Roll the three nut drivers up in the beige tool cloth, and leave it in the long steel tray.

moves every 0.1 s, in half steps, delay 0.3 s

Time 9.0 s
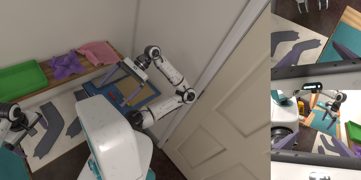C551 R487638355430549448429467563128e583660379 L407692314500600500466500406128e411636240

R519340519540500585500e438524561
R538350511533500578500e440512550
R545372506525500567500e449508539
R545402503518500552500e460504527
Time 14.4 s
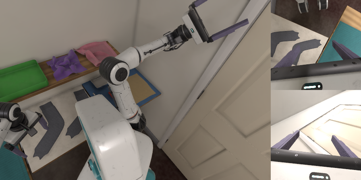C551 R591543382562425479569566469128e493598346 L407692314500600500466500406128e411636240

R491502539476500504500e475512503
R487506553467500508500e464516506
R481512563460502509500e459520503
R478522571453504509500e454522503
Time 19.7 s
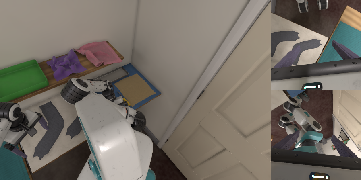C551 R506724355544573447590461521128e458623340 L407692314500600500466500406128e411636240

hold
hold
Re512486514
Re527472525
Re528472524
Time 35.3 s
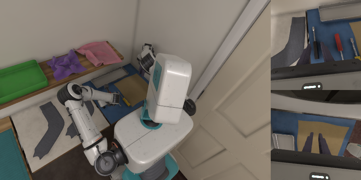C551 R540734478499600499559500419021e536639409 L465743415461579548578500563038e447641348

L495524501e488526500
R500500500 Le496510500
hold
L500500500500500500462
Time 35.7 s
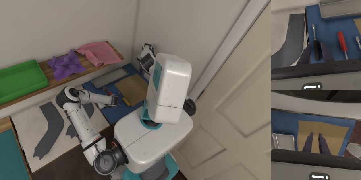C551 R540734478499600499559500419021e536639409 L463752415462579548578500562038e443650349

hold
L500500500
hold
hold
hold
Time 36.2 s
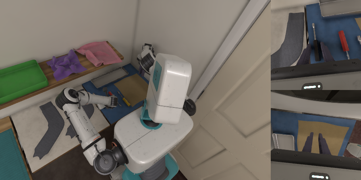C551 R540734478499600499559500419021e536639409 L463752415462579548578500562028e443651349

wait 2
L510464506498508499500
L526434515496516500500
L550446533492528498500
L570474547489542496500e519480507
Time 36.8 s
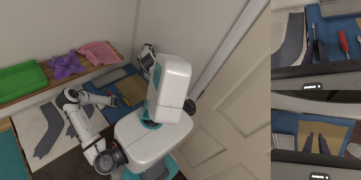C551 R540734478499600499559500419021e536639409 L463752415462579548579500562020e442649348

L580486553489548496500e522488513
L582488554490550494500e521498515
L580492553491554495500
L580494553496558495500
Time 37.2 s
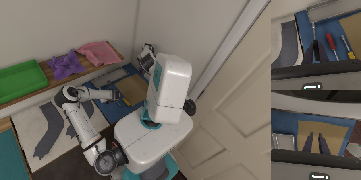C551 R540734478499600499559500419021e536639409 L476742423476583551592502540020e446643348

L583498552499560497500
L580500553502564497500
L579506552506566494500
L575508550510566495500
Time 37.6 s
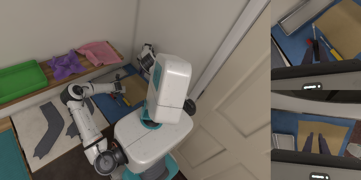C551 R540734478499600499559500419021e536639409 L496740436503586550600500495020e449647352

L572510548512566496500
L571512545512564496500e518604520
L563518542512560496500e539606524
L556526538511554497500
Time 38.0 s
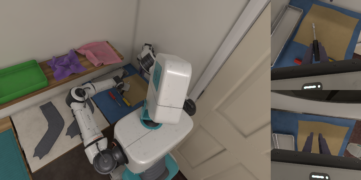C551 R540733478499600499559500419021e536639409 L513742447531583546585497448020e451663357

L535538523508534498500
L514546508504514500504
L500532504
L497512501502500501510
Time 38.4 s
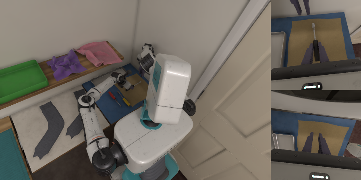C551 R540733478499600499559500419021e536639409 L525746454549579536561499421020e462682362

L498502499502500501508
hold
L499502502
hold
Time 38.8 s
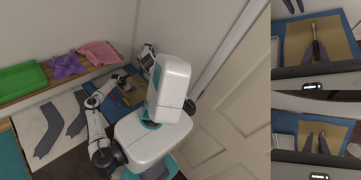C551 R540734478499600499559500419021e536639409 L525752454550579537559500419030e463685361

hold
hold
hold
hold
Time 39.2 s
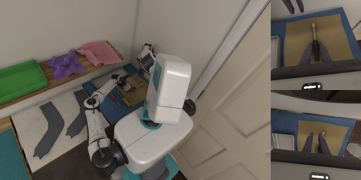C551 R540734478499600499559500419021e536639409 L525752454550579537559501419030e463685361

hold
hold
L485472486500486500500
L472448474500474500500
L468458467503466499500e435418475
